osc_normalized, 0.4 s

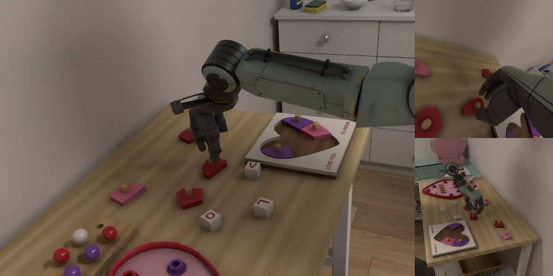R 557 11 54, 0 0 -100, 86 -51 0, 32, tips 19 30 148, 30 82 150, 8 82 150, -14 48 79. Base. Camera -21 588 561, 61 -61 -51, -75 -65 -13

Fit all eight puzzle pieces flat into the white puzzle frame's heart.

[-0.006, 0.001, -0.047, 0.000, 0.000, 0.000, 0.48, -0.001, 0.018, 0.000, 0.000, -0.012, 0.000, 0.000, -0.019, 0.000, 0.000, 0.000, 0.000, 0.000, 0.000, 0.000]
